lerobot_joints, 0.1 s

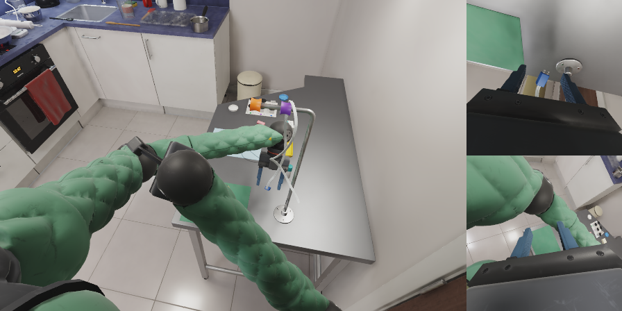R joints 21 -6 -62 131 2 -98 155, 451 291 1231, 49 57 -65, 84 -12 52, 50. L joints 51 22 -72 75 -102 102 55, 723 61 892, -51 1 -86, 7 -100 -5, 70. Torso joints 931. Camera 140 27 1688, 64 20 -74, 29 -96 0
{"right_j1.pos": 21.5, "right_j2.pos": -6.2, "right_j3.pos": -61.6, "right_j4.pos": 130.7, "right_j5.pos": 1.9, "right_j6.pos": -98.4, "right_j7.pos": 155.4, "right_grip.pos": 45, "left_j1.pos": 51.4, "left_j2.pos": 22.0, "left_j3.pos": -72.4, "left_j4.pos": 74.8, "left_j5.pos": -102.1, "left_j6.pos": 102.2, "left_j7.pos": 55.2, "left_grip.pos": 64, "t1.pos": 931.0}

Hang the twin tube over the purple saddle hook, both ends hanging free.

{"right_j1.pos": 21.5, "right_j2.pos": -6.2, "right_j3.pos": -61.6, "right_j4.pos": 130.7, "right_j5.pos": 1.9, "right_j6.pos": -98.4, "right_j7.pos": 155.4, "right_grip.pos": 45, "left_j1.pos": 51.4, "left_j2.pos": 22.0, "left_j3.pos": -72.4, "left_j4.pos": 74.8, "left_j5.pos": -102.1, "left_j6.pos": 102.1, "left_j7.pos": 55.2, "left_grip.pos": 64, "t1.pos": 931.0}
